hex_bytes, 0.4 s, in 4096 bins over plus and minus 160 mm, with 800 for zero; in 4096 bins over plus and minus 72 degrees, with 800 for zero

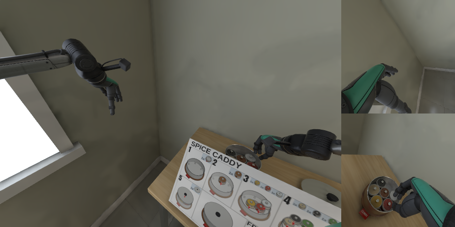R 396 417 333, 1 100 6, 14 -6 99, 13, tips 15 32 124, 24 61 126, 6 61 126, -10 41 65, -22 40 58. L -229 222 427, 0 100 0, 15 0 -99, 96, tips 15 12 123, 21 -106 124, 4 -106 125, -13 -107 122, -28 -104 102. Base. Camera 1460, 0 53 85, 100 0 0

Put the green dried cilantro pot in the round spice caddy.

5D440A88380881967EDC88008008008008008008008008008037F280680B80380C800800800800800800000800800800800800800800800800800800800800800800800800800
